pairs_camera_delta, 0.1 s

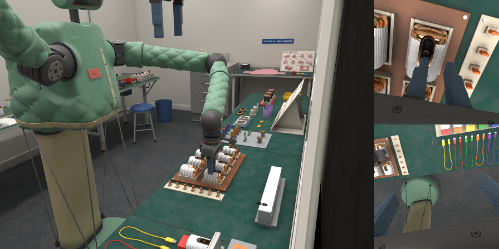R -44 -228 682, 3 94 33, -33 32 -89, 110. L 100 185 1136, 3 94 33, -41 32 -86, 22. Camera 624, -3 -94 -33

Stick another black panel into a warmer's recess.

R: position x=+1 y=+0 z=+0 rotation rx=+0.0 ry=-0.1 rz=+0.0 | L: position x=+5 y=-2 z=-1 rotation rx=-0.3 ry=+0.0 rz=+0.1 grip=+1
